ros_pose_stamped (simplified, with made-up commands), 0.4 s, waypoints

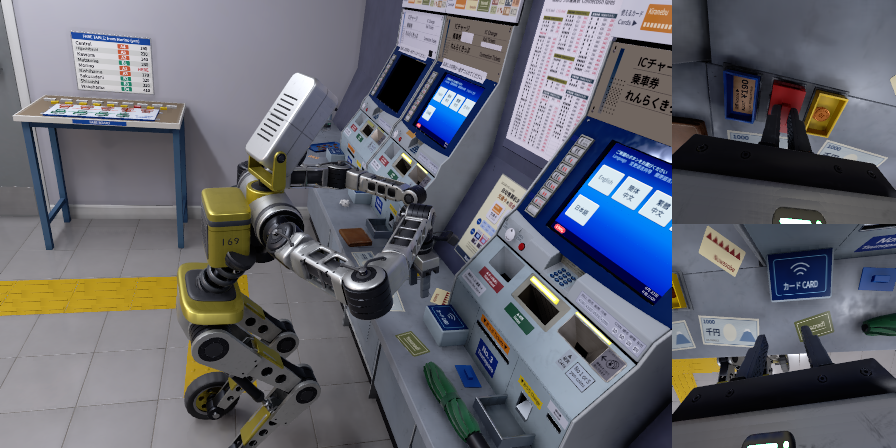R 374 -320 133, 20 0 -98, 0 -100 0, 47. L 506 -24 42, 0 0 -100, -15 -99 0, 11. Base. Camera -252 -1137 778, 37 82 -44, 93 -36 11
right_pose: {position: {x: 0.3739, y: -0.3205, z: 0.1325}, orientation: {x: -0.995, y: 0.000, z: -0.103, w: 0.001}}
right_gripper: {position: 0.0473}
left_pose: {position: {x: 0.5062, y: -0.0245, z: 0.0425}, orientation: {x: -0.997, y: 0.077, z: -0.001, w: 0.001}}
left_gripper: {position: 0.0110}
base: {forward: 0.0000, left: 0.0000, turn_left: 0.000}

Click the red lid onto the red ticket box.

right_pose: {position: {x: 0.3740, y: -0.3201, z: 0.1326}, orientation: {x: -0.994, y: -0.003, z: -0.105, w: 0.003}}
left_pose: {position: {x: 0.5066, y: -0.0243, z: 0.0321}, orientation: {x: -0.997, y: 0.078, z: -0.001, w: -0.005}}
left_gripper: {position: 0.0081}
